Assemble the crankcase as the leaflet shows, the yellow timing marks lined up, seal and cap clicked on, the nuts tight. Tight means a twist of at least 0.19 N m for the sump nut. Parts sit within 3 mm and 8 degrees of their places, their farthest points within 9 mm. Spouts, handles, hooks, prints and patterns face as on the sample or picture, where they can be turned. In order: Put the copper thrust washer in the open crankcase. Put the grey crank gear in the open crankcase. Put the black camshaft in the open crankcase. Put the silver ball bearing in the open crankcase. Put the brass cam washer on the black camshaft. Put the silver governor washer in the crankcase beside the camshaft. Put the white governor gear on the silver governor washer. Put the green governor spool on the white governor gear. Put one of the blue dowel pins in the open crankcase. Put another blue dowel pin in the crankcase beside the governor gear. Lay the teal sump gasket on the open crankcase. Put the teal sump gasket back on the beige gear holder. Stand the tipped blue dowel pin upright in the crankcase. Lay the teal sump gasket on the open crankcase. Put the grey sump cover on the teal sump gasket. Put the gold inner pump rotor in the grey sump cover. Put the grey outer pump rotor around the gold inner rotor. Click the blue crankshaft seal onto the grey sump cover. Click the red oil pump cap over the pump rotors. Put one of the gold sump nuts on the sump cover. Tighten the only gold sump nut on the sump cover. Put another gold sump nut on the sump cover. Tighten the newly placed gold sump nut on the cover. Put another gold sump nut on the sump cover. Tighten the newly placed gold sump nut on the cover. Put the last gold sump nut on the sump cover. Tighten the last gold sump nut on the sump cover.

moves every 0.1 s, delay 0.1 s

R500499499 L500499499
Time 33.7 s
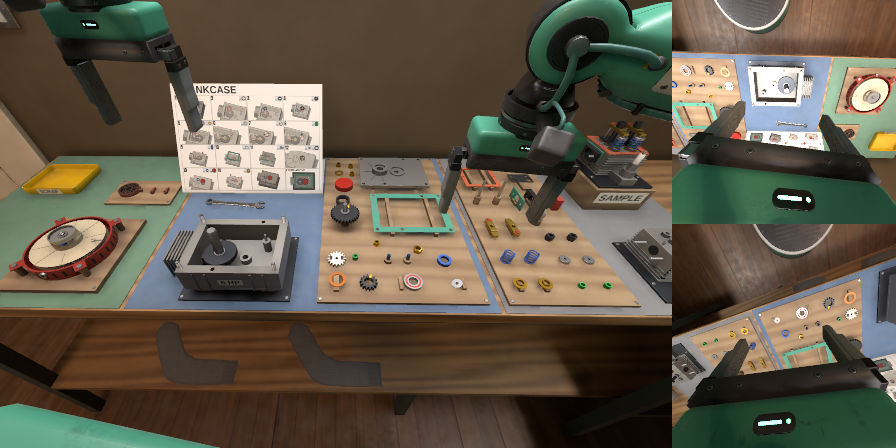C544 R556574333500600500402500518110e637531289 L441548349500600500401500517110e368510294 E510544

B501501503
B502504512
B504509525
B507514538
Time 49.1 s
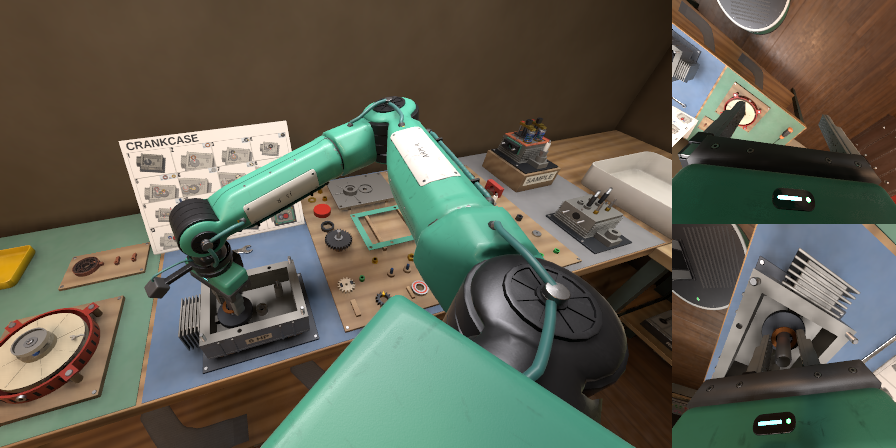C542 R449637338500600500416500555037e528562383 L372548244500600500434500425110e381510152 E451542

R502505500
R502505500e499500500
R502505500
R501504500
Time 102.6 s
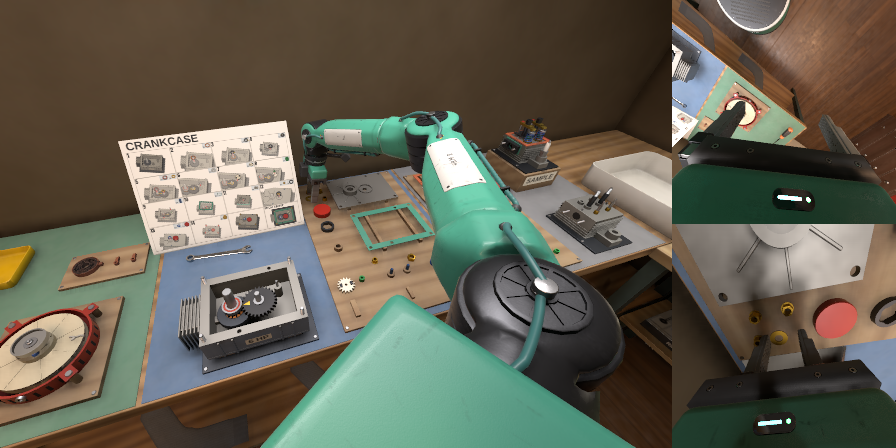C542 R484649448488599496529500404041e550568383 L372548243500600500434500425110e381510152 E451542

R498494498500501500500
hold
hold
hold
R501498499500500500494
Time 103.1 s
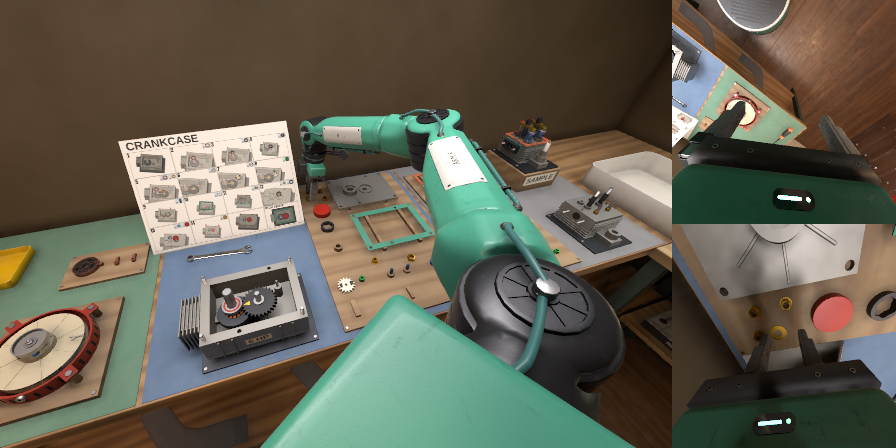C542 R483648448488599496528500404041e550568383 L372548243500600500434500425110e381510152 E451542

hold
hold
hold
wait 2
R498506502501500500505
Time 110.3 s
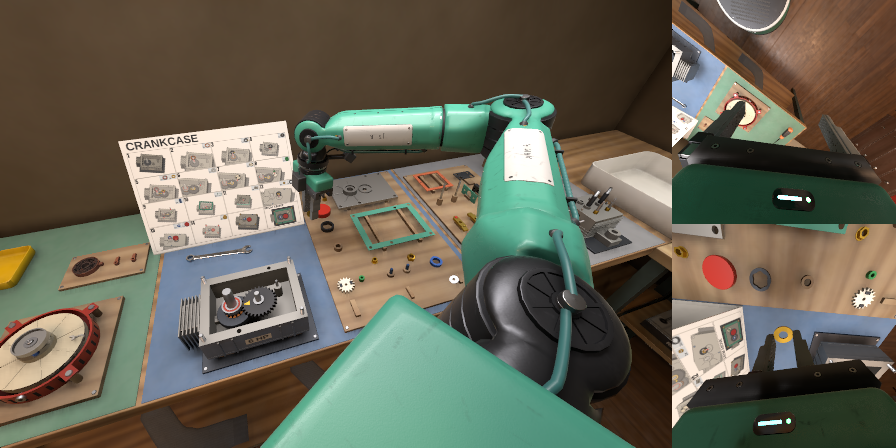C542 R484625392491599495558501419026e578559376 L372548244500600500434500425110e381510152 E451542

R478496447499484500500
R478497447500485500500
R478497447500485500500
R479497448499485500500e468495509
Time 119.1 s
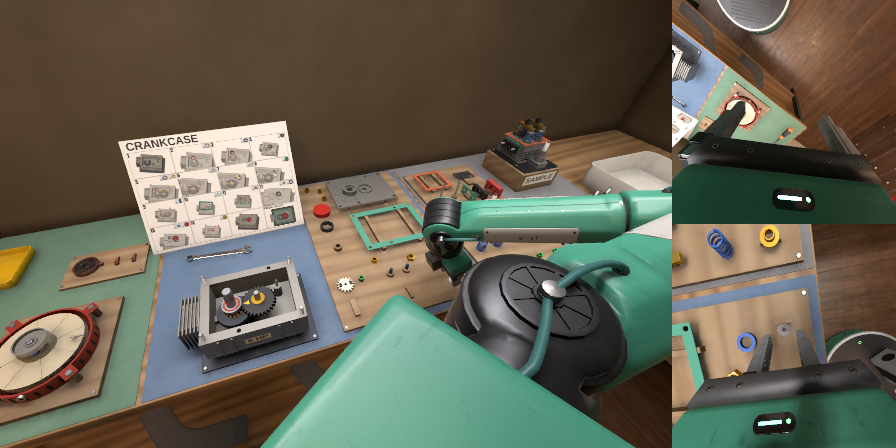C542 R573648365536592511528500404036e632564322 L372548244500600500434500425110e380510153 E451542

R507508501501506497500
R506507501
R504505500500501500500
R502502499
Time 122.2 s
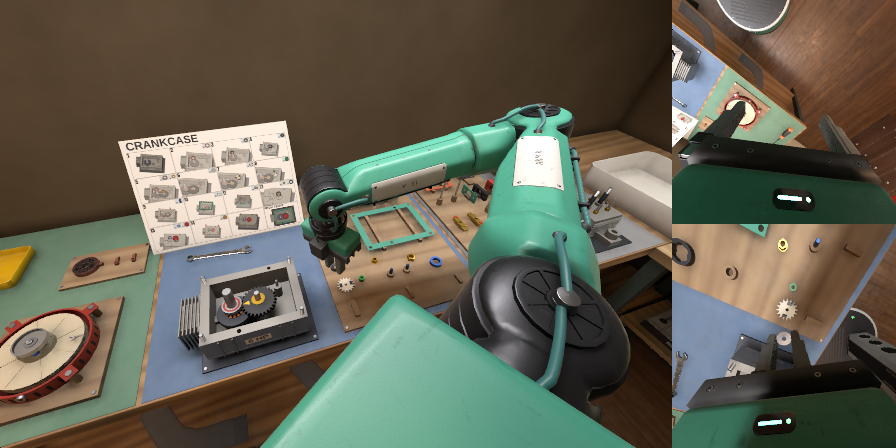C542 R499630358508599509579499439021e584561373 L372548244500600500434500425110e380510152 E451542

R445503492495487504500
R452506492496488503500e453498514
R462509493496490503500e462498509
R476508496497494502500e476500505
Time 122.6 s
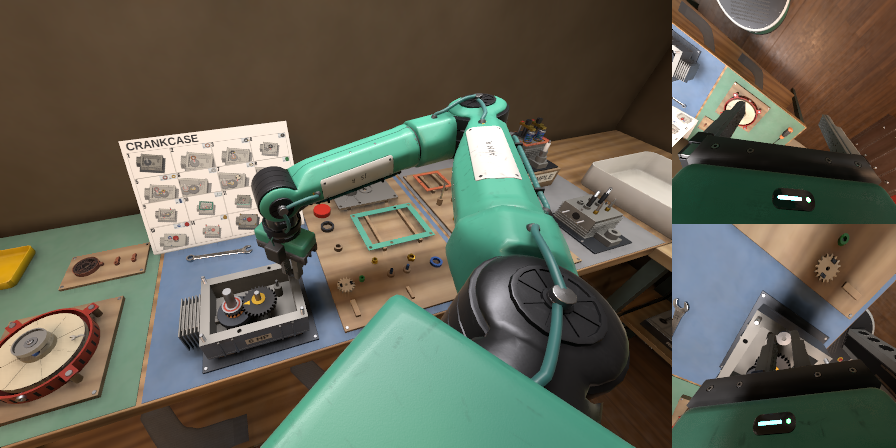C542 R475632354502600502590499456021e559560382 L372548244500600500434500425110e381510152 E451542

R487506497499496501500e486504503
Re493503501
hold
R501499500
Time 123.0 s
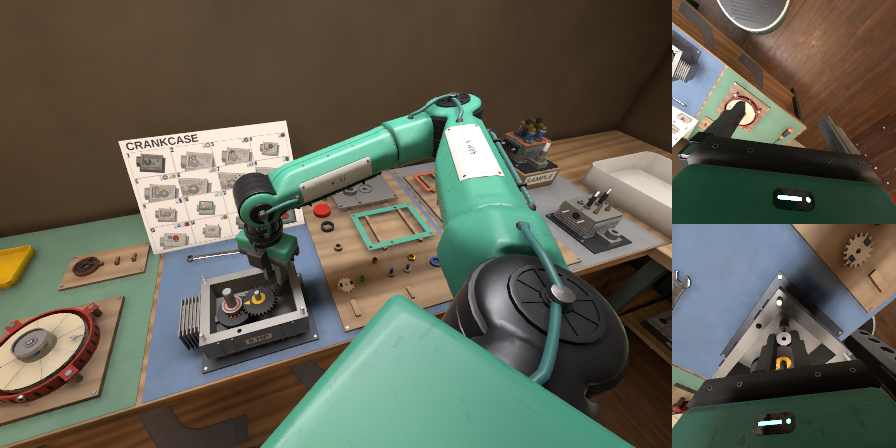C542 R470634354501600501592499461021e555560383 L372548243500600500434500425110e381510152 E451542

hold
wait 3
R502499500
hold
hold
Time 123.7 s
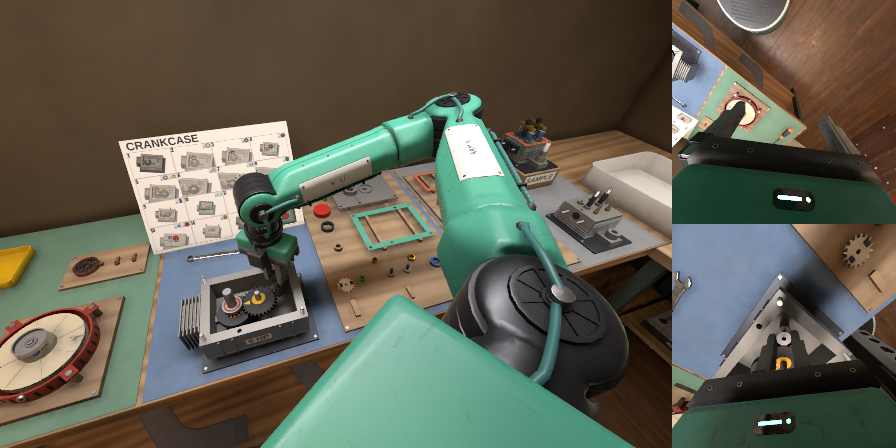C542 R470634354501600501592499461021e556560383 L372548244500600500434500425110e381510152 E451542

hold
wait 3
R500502499501500500500
R500505499502500499500
R501506499
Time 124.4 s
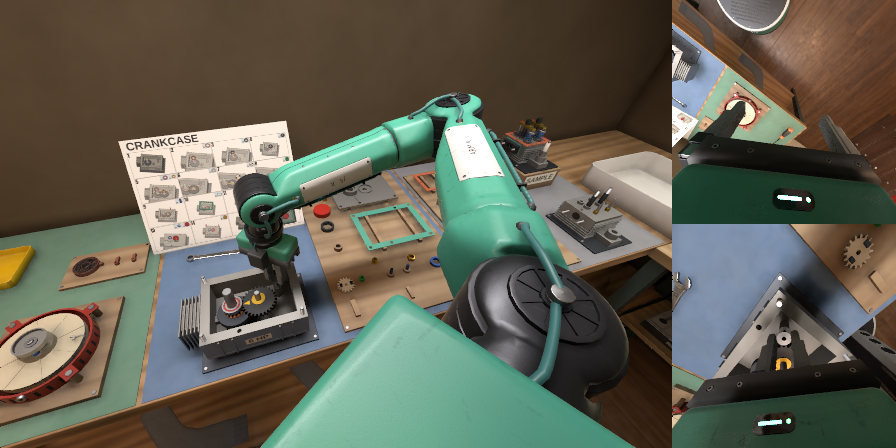C542 R470635354502600502592499461021e555561383 L372548244500600500434500425110e380510152 E451542

R501505500
hold
hold
hold
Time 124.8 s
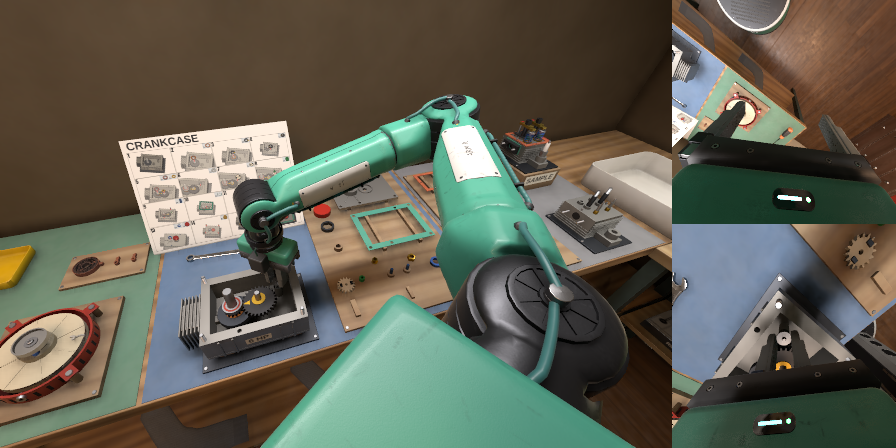C542 R470637354502600502592499461021e554561383 L372548244500600500434500425110e381510152 E451542

R500504499
R501509499
R501510500
R501507500
hold
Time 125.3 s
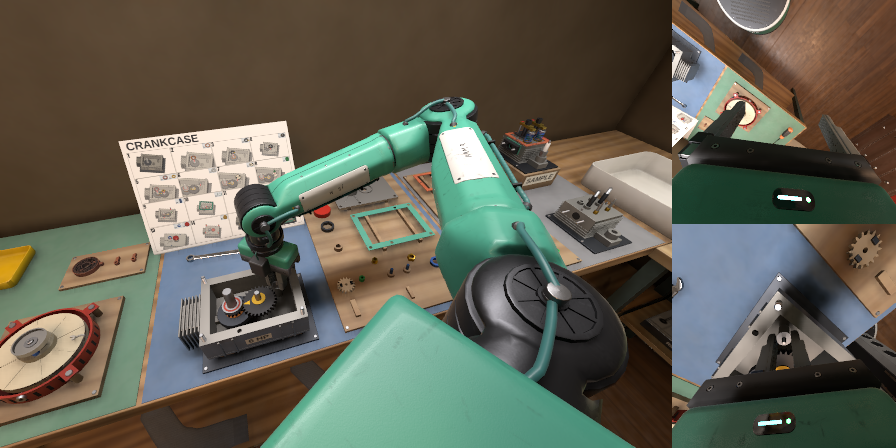C542 R470640354502600502592499461021e554563383 L372548244500600500434500425110e381510152 E451542

hold
hold
R501501500500500500511
hold
hold
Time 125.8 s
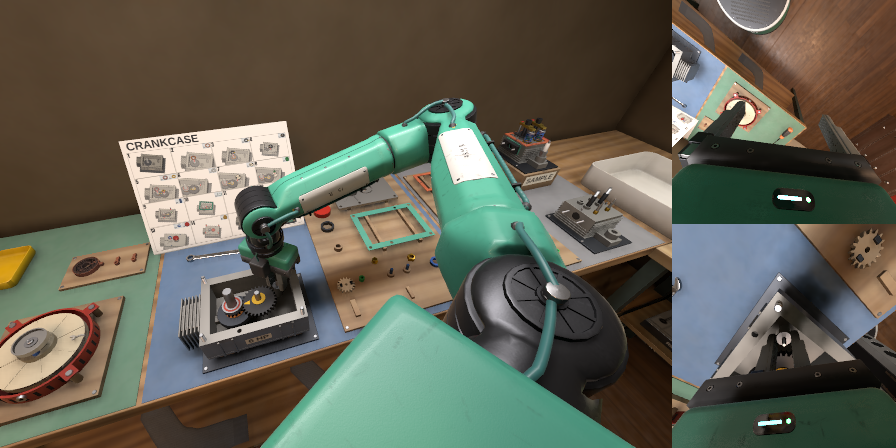C542 R470640354502600502592499461024e554563383 L372548244500600500434500425110e381510152 E451542

hold
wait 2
R500499499
R500498499
R501491499
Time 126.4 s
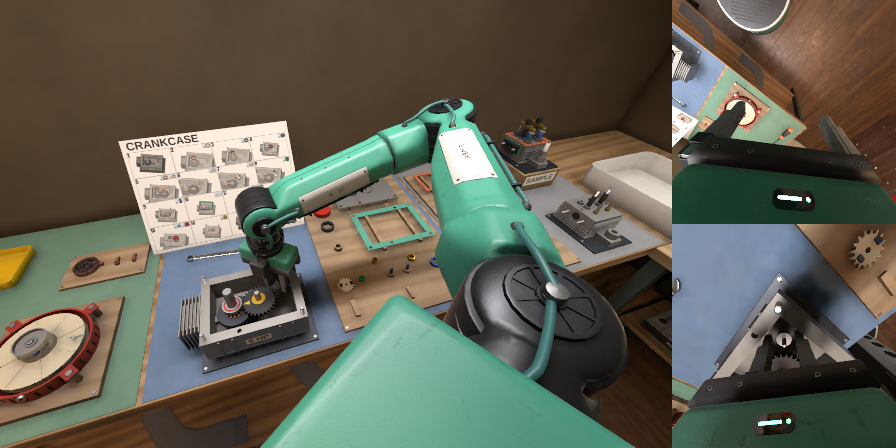C542 R470641354502600503592499461032e553563383 L372548244500600500434500425110e381510152 E451542

R502482499
R505471500500496501500
R508465501500492500500
R514469502500490500500
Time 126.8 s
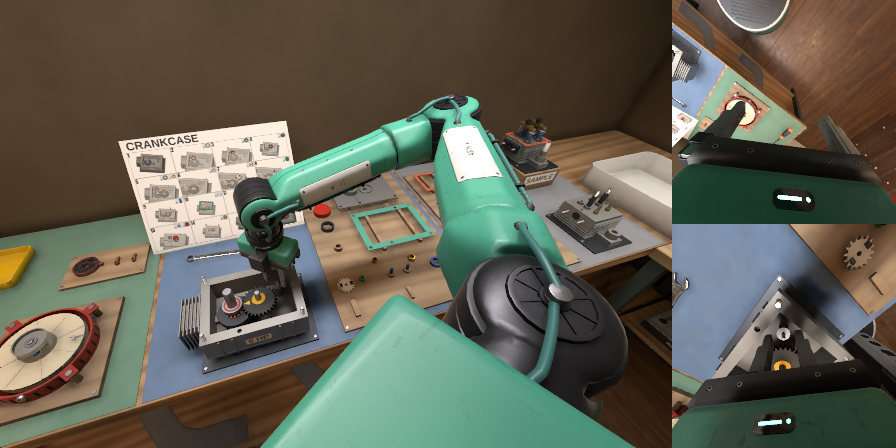C542 R471632354501600502593500464032e558559382 L372548244500600500434500425110e381510152 E451542

R520481503500489500500e522492495
R531498504499486500500
R538512506499483500500
R542521507499481500500
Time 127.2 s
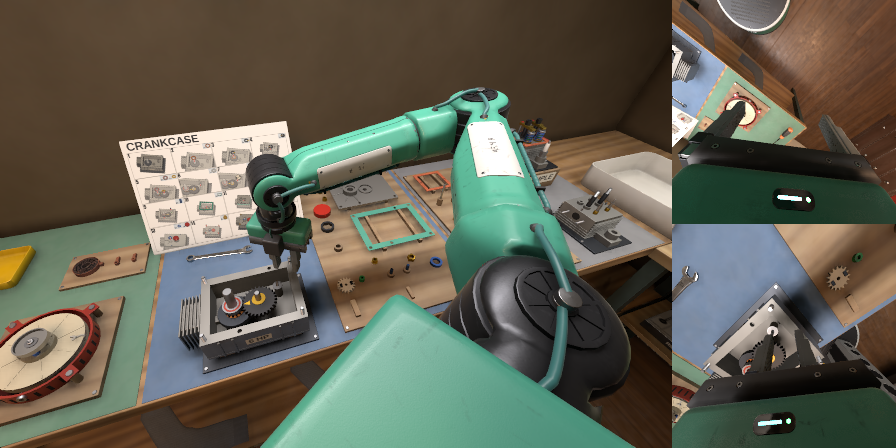C542 R479626355501600502598500479032e566558380 L372548244500600500434500425110e381510152 E451542

R541524507499481500500
R540526506499481500500
R539526506500481500500
R536524505500483500500
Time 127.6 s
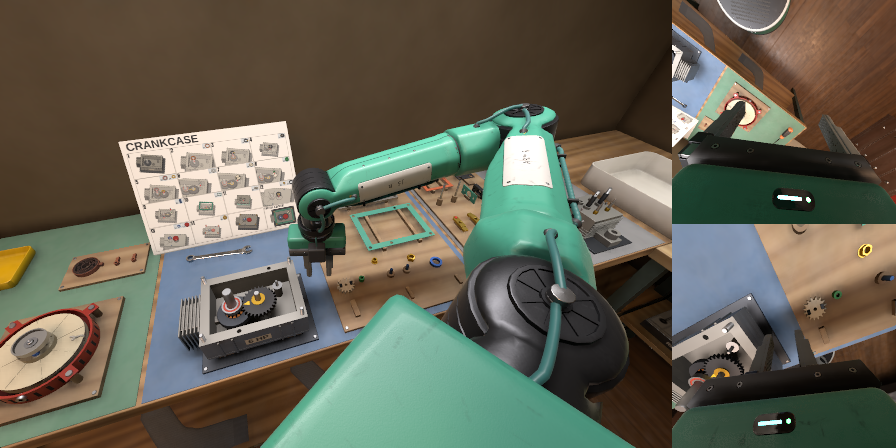C542 R497638359500600500600500510032e589563371 L372548244500600500434500425110e380510152 E451542

R531521504500486500500
R522514503500490500500
R513508501500494500500
R505503500
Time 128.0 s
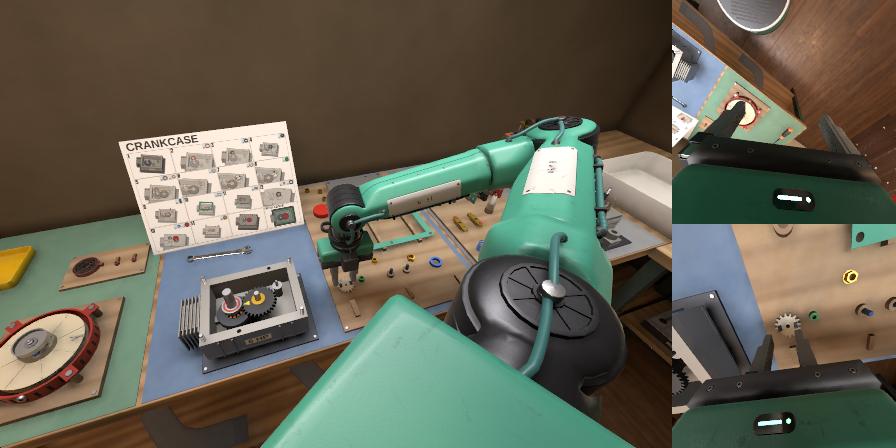C542 R508645360500600500596500528032e598564365 L372548244500600500434500425110e380510152 E451542

R501500500500499500500
R500499500
hold
R501499499500500500510
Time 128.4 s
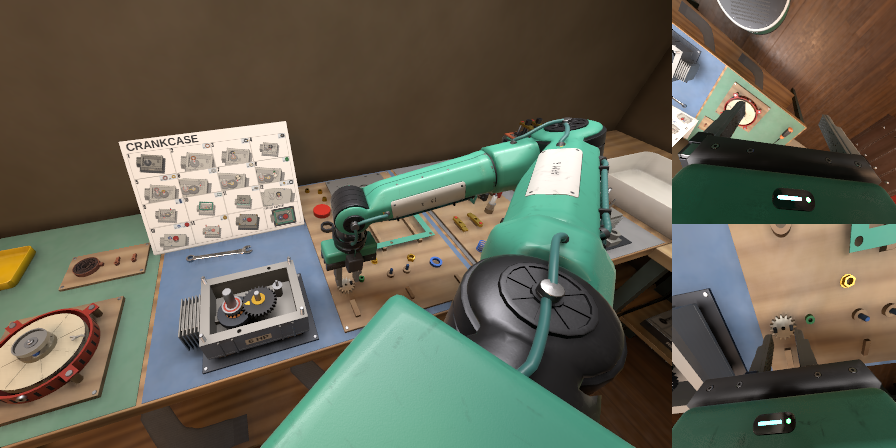C542 R509646361500600500596500529032e598564365 L372548244500600500434500425110e380510152 E451542

hold
hold
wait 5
R500499498
hold
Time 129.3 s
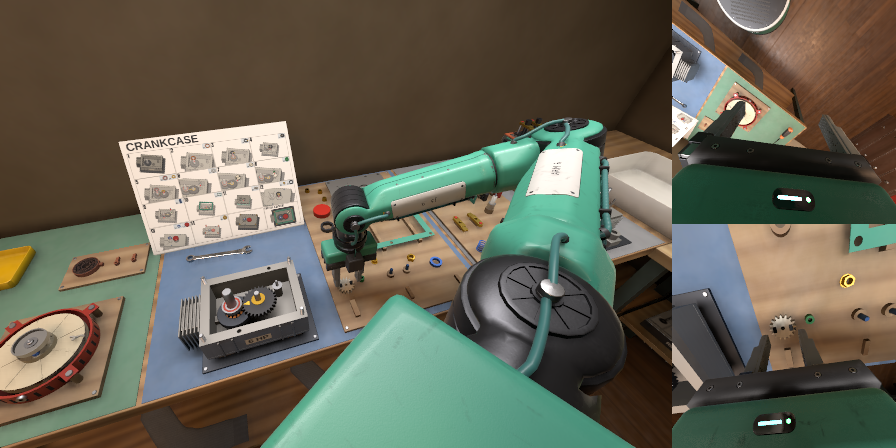C542 R509646360500600500596500529042e598564365 L372548244500600500434500425110e380510152 E451542

hold
hold
R499506502
R498512504
R499513504
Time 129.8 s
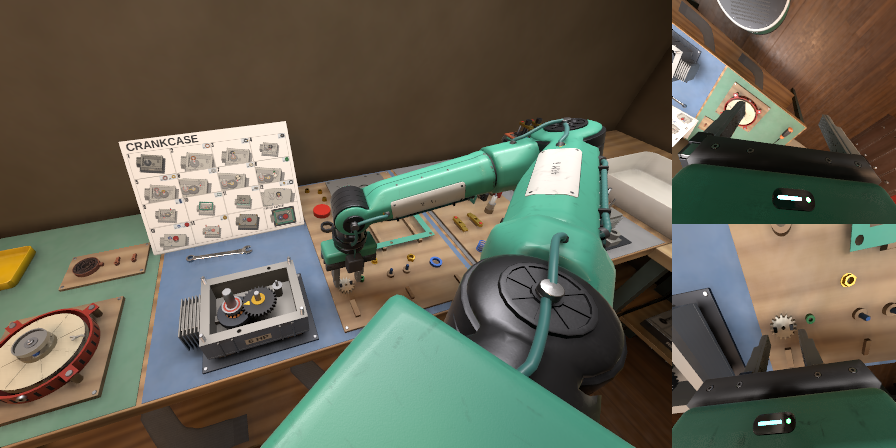C542 R509648361500600500596500529042e597565366 L372548244500600500434500425110e380510152 E451542

R500509501
R500505499
hold
hold
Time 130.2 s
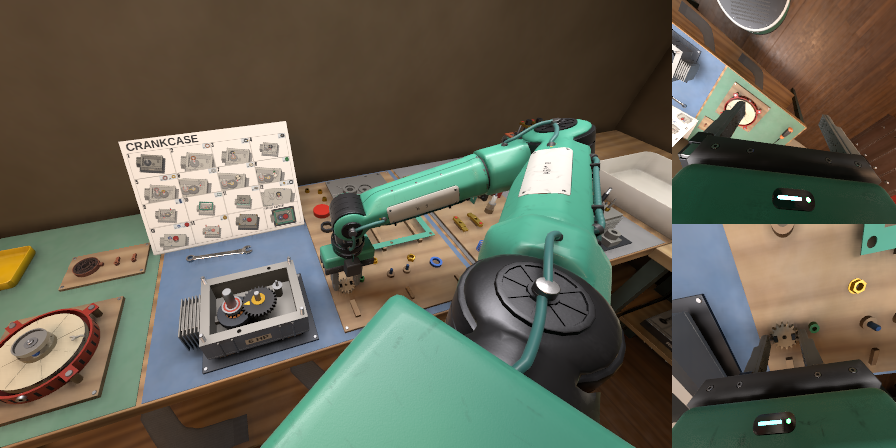C542 R509651362500600500596500529042e596565366 L372548244500600500434500425110e380510152 E451542

hold
R501500500500501500494
hold
hold
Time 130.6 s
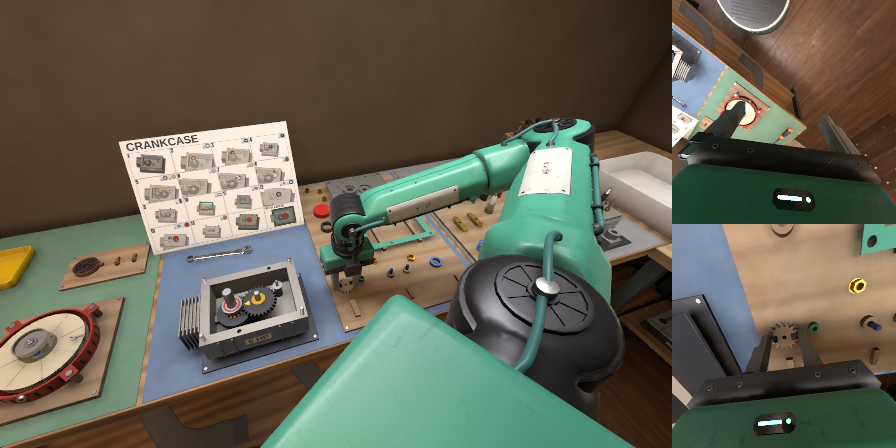C542 R509651362500600500596500529036e596565367 L372548244500600500434500425110e380510152 E451542

R500500499500500500494
hold
R500500499500500500494
hold
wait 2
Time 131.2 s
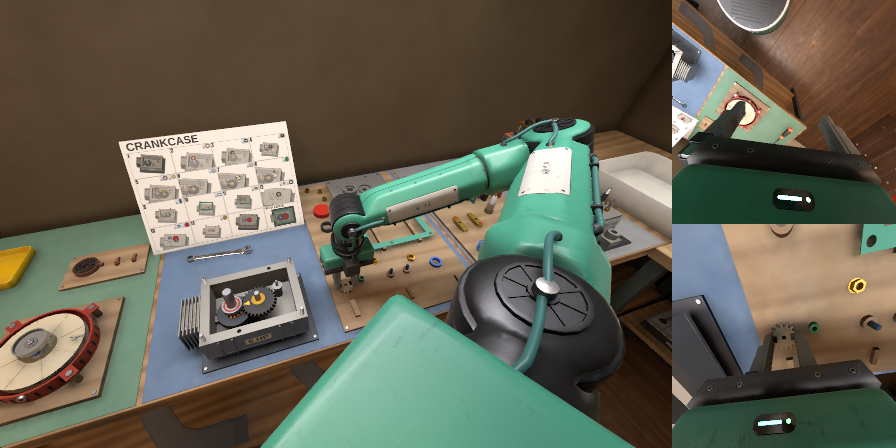C542 R509651362500600500596500528031e596565367 L372548244500600500434500425110e380510152 E451542

hold
R499492499500498500500
R498482499500496500500
R495469498500491500500
R491461497500486500500
R481460494500483500500
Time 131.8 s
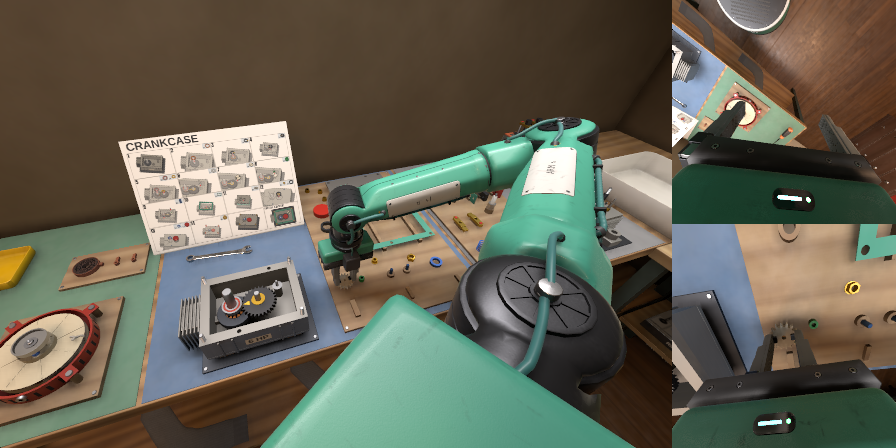C542 R507642361500600500593500537031e596564366 L372548244500600500434500425110e380510152 E451542

R470465492500482500500e470491519 Le500500501
R460475491500481499500
R455485490500481500500
R452494488500482500500
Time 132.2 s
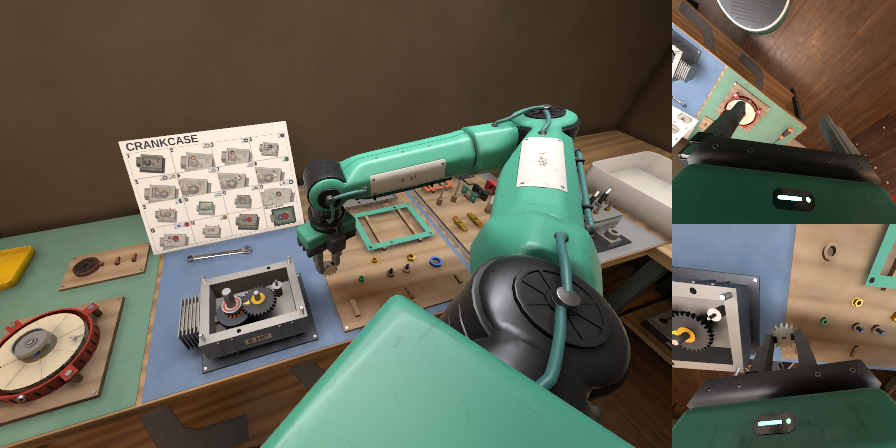C542 R496630359501600500582499557031e586561373 L372548244500600500434500425110e380510152 E451542

R453499489500482501500
R459503490500484501500
R466507491500486501500e459498510
R478507494500491500500e470498506
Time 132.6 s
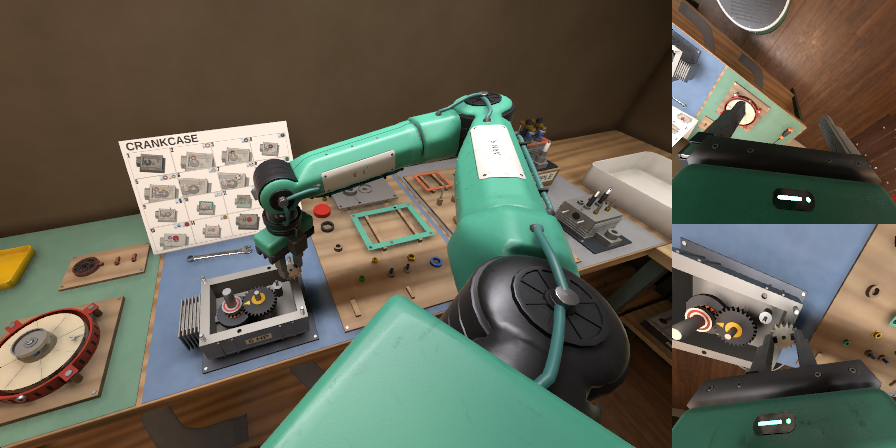C542 R475630355501600500563499578031e560559382 L372548244500600500434500425110e381510152 E451542

R488505497500495500500
R496502498
hold
hold
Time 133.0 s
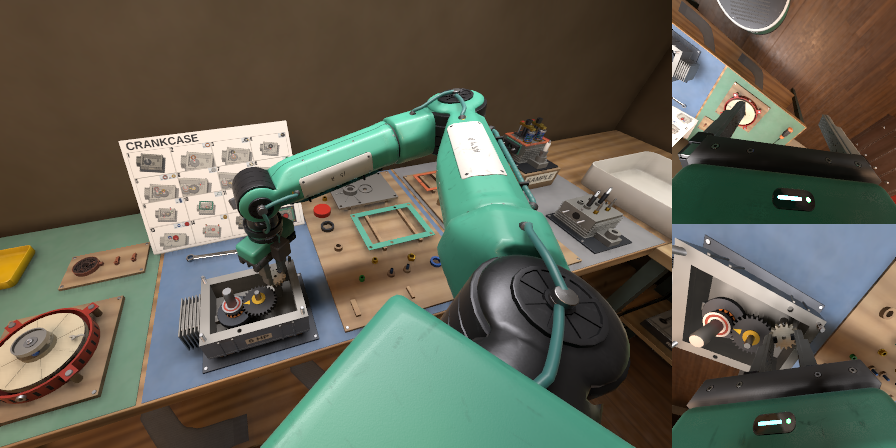C542 R470632354501600500557499582031e556559382 L372548244500600500434500425110e381510152 E451542

hold
R500499500
hold
hold
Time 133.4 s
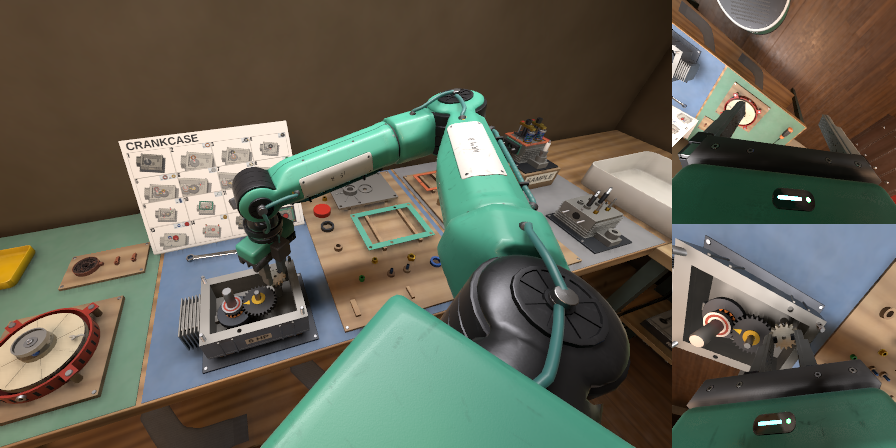C542 R470632354501600500557500582031e556559383 L372548244500600500434500425110e381510152 E451542

R501499499
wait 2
R501502499
R501505499
R501506499
R501505499
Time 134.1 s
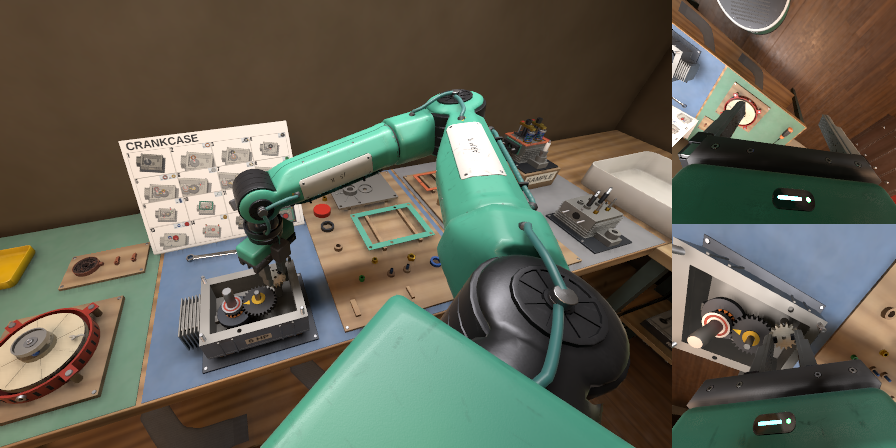C542 R470633354501600500557500582031e555559383 L372548244500600500434500425110e381510152 E451542

hold
hold
hold
R501503499
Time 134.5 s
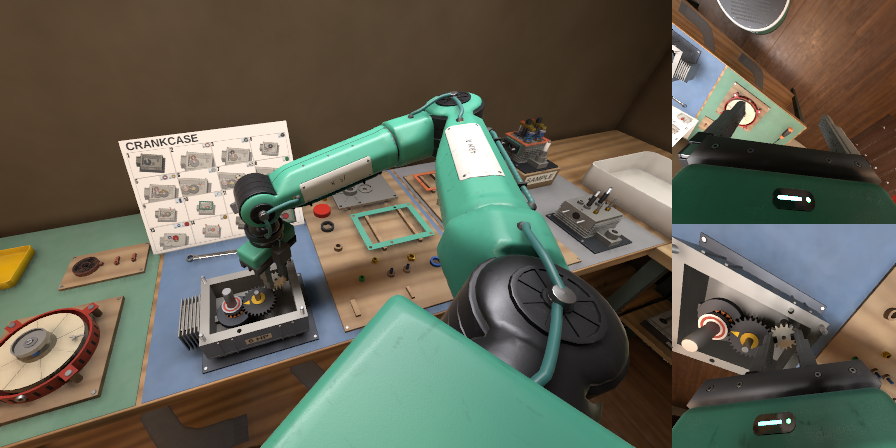C542 R470634353501600500557499582031e555560383 L372548244500600500434500425110e381510152 E451542

R501507499
R501508499
R500506499
R500503499
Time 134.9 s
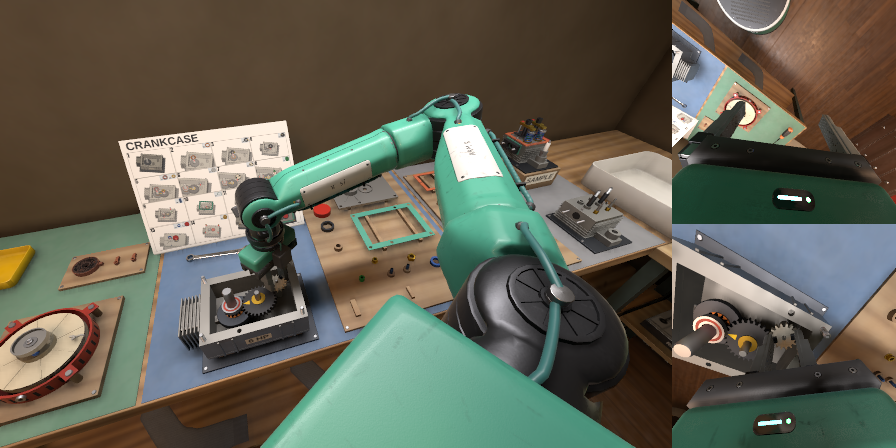C542 R470637353501600500557500582031e555561383 L372548244500600500434500425110e381510152 E451542

hold
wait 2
R501502499501500500510
R501502499501500500506
R500502499
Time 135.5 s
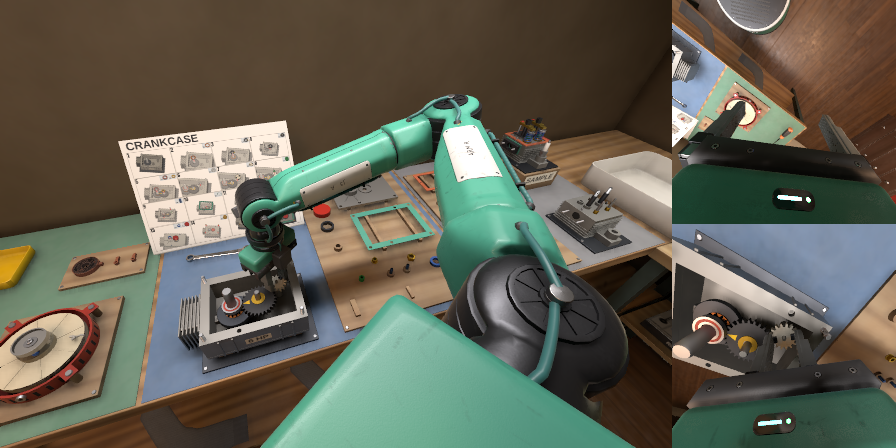C542 R469637353500600500557500582040e555561383 L372548244500600500434500425110e381510152 E451542

R501502500500500500500
hold
hold
hold
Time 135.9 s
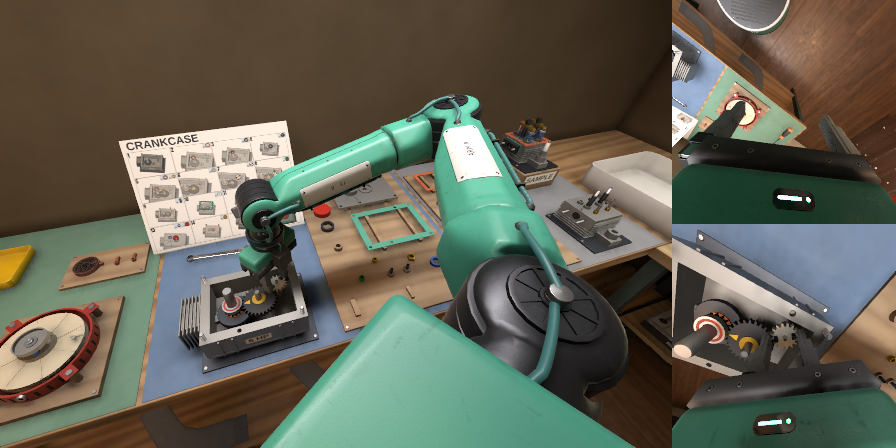C542 R469637353500600500557500582037e555561383 L372548244500600500434500425110e381510152 E451542

R503493501
R504484501
R508475502
R515471502
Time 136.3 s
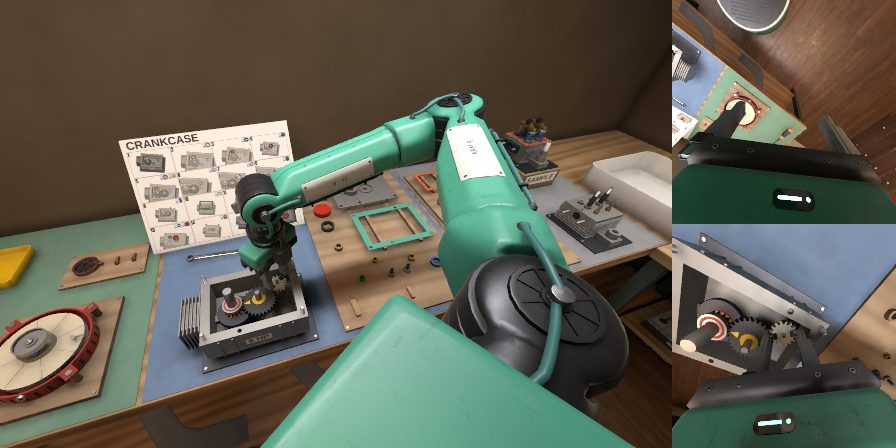C542 R471633354500600500557500582037e556560382 L372548244500600500434500425110e381510152 E451542

R524480504e525492494
R533493508500499500500
R542507511
R548516512
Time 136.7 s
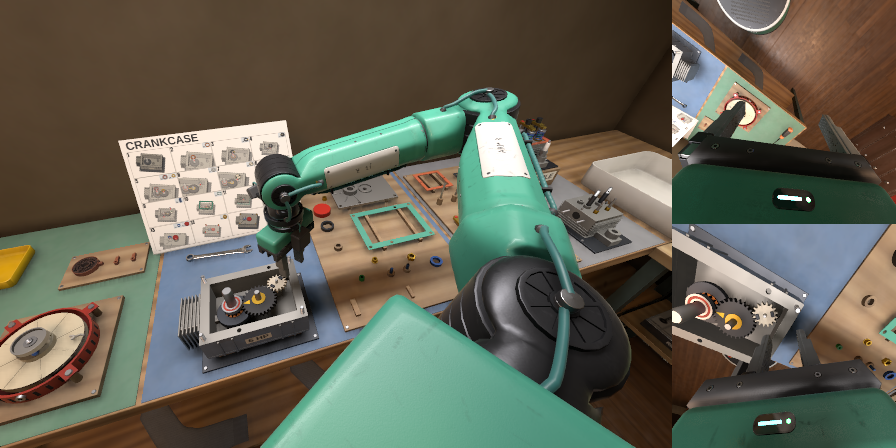C542 R484628357500600500556500583037e573559378 L372548244500600500434500425110e381510152 E451542

R550522512
R549524511500499499500
R549525512
R546524511500499500500
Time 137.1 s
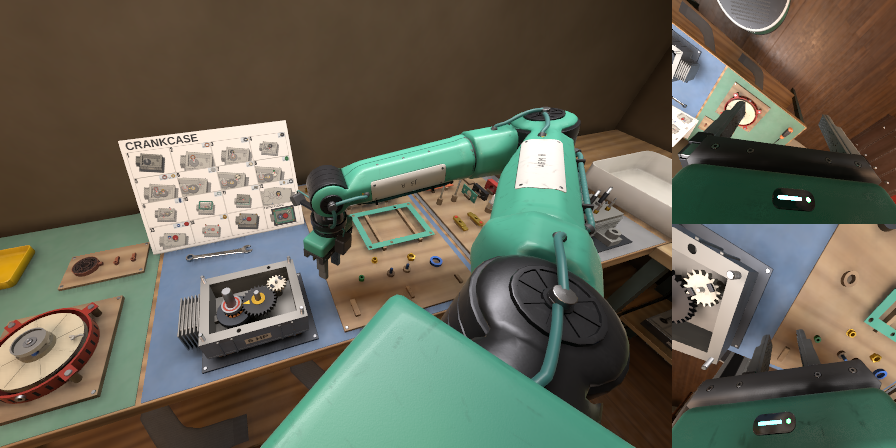C542 R504638362501600500555500583037e594563368 L372547244500600500434500425110e380510152 E451542

R542521510
R535517508
R523511506
R513506503
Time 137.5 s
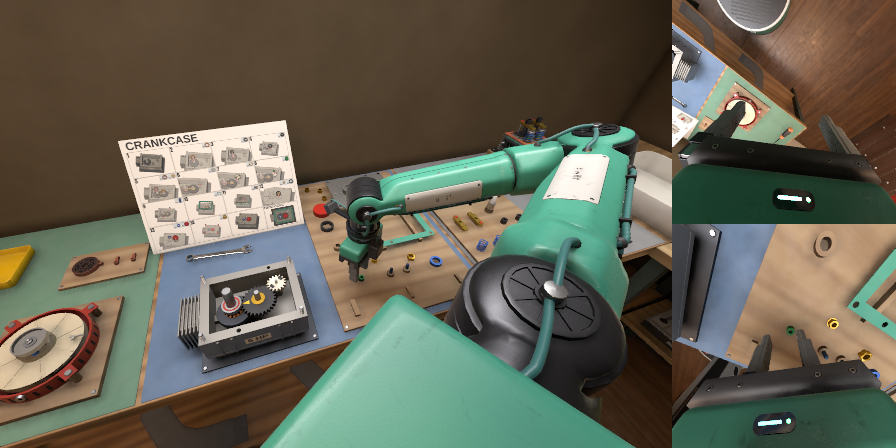C542 R518645365500600500555500584037e605564359 L372547244500600500434500425110e380510152 E451542

R505502501501499500500
hold
hold
hold
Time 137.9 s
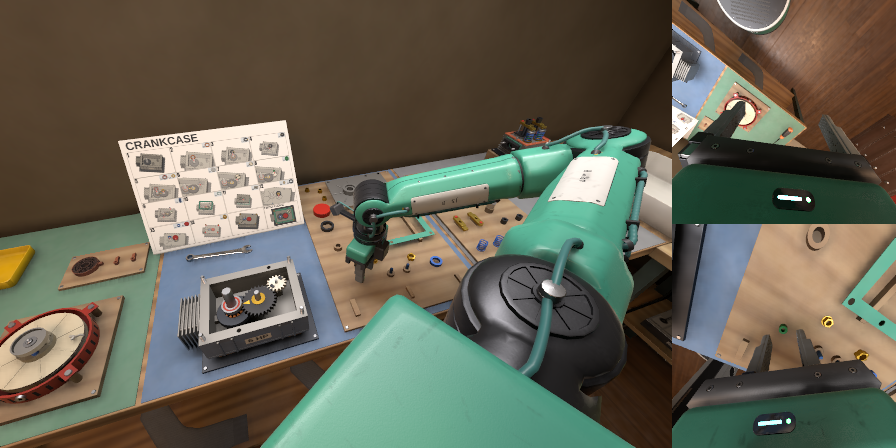C542 R520646366500600500554500584037e608564357 L372548244500600500434500425110e380510152 E451542

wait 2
R498506500500500500494
R497512501
R498513502
R499509501
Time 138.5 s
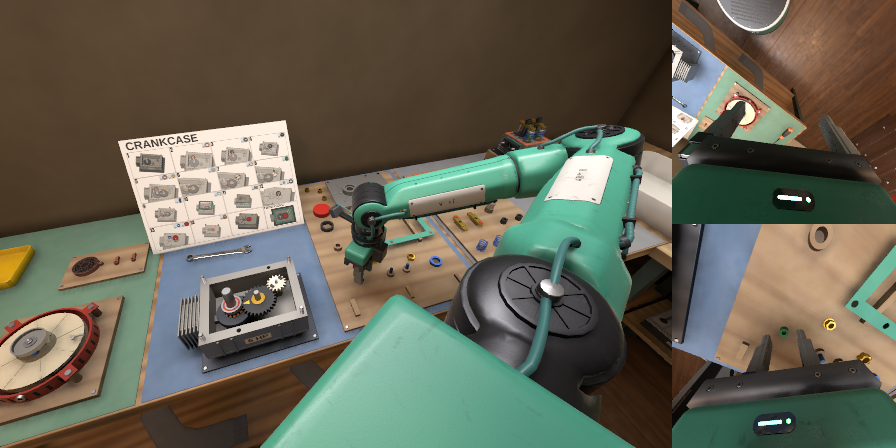C542 R519650367501600500554500584037e606564359 L372548244500600500434500425110e380510152 E451542

R500505499
hold
hold
hold
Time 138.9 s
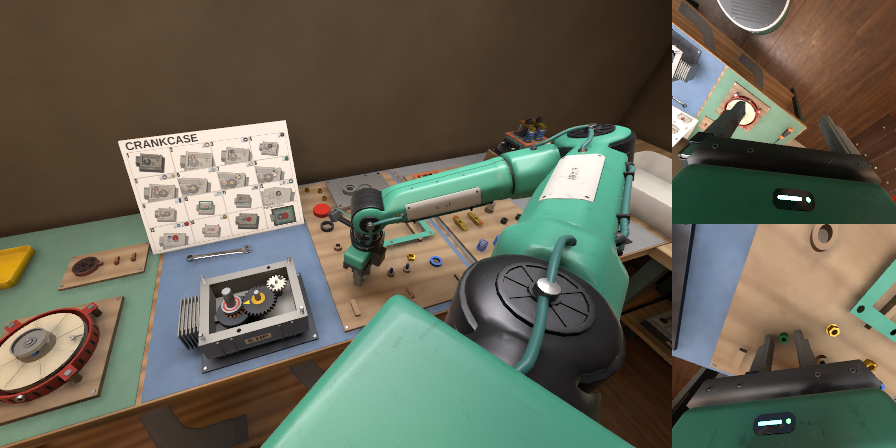C542 R519652367500600500554500584031e606564359 L372548244500600500434500425110e380510152 E451542

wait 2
R500499500500501500496
hold
R500499499500500500496
hold
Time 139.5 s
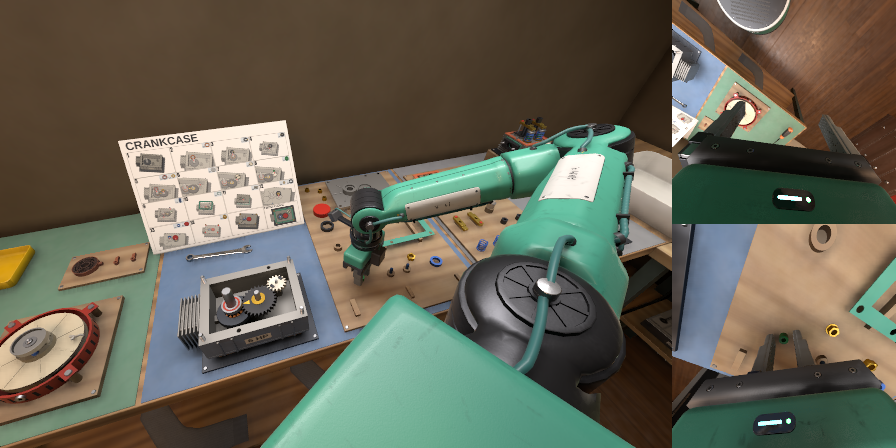C542 R519652367500600500555500584023e605564359 L372548244500600500434500425110e380510152 E451542

R501499499500500500496
hold
R500499499500500500496
R500499499
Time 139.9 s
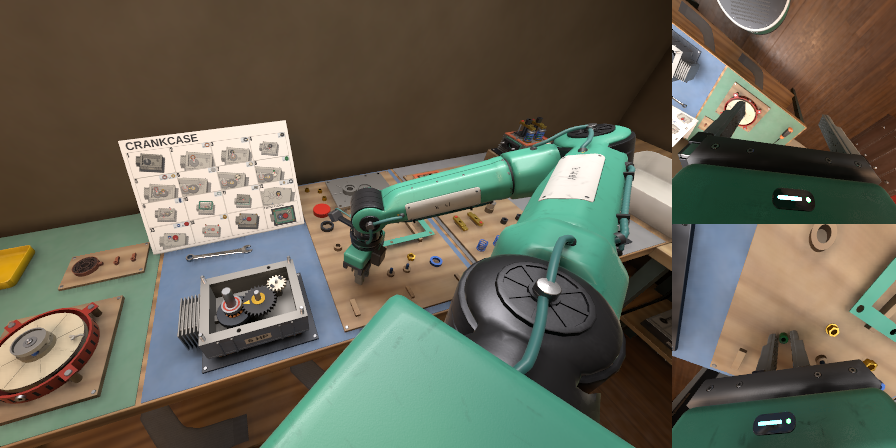C542 R519652367500600500555500584015e605564359 L372548244500600500434500425110e380510152 E451542

R500499499500500500496
hold
R501499499500500500496
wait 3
R498492499
